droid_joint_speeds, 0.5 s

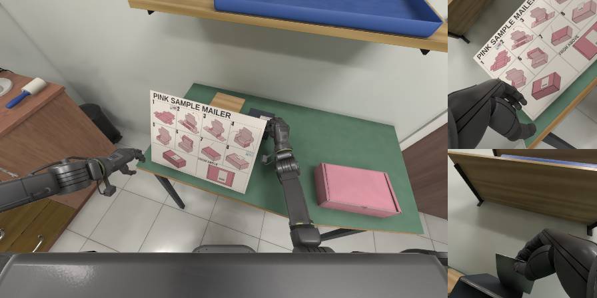R joints 3 2 0 86 152 -15 -133, 600 -180 912, 87 28 -41, 47 -18 86, 0, tips 13 33 104, 17 42 105, 4 43 105, -10 49 101, -23 45 91. L joints 55 89 -94 126 16 -20 59, 407 301 906, 18 -7 -98, -89 42 -19, 34, tips 13 -16 104, 18 -63 105, 3 -63 105, -10 -63 102, -23 -65 92. Torso joints 780. Base. Head 0 56. Camera 123 2 1438, 56 0 -83, 0 -100 0

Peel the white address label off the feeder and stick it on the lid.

[-0.10, 0.22, 0.03, 0.29, -0.38, 0.16, 0.61, 0.99, 0.002, 0.009, -0.005, -0.001, -0.003, -0.001, 0.000, -0.002, -0.002, 0.000, 0.000, 0.000, 0.000, 0.003, -0.001, 0.00, 0.00, 0.00, -0.01, 0.00, 0.01, 0.00, 0.58, 0.000, 0.000, 0.000, 0.000, 0.000, 0.000, 0.000, 0.000, 0.000, 0.000, 0.000, 0.000, 0.000, 0.000, 0.000, 0.001, 0.000, 0.000, 0.000, 0.00, 0.00]
